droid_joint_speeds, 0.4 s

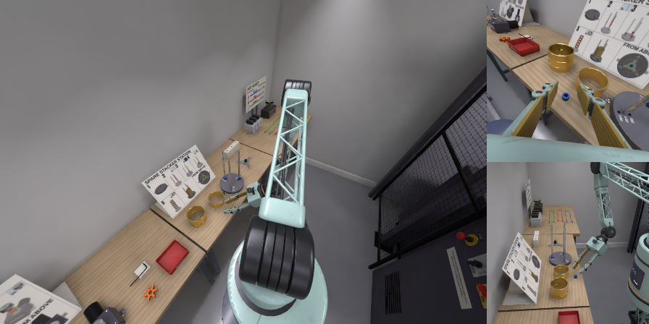R joints 72 76 133 94 52 -36, 397 -263 73, 67 49 -56, 59 -81 0, 55. Torso joints 354. Camera 24 141 987, 39 -60 -70, -84 -54 0

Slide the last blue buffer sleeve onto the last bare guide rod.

[-0.02, 0.03, -0.02, 0.03, 0.01, -0.02, 0.74, 0.000]
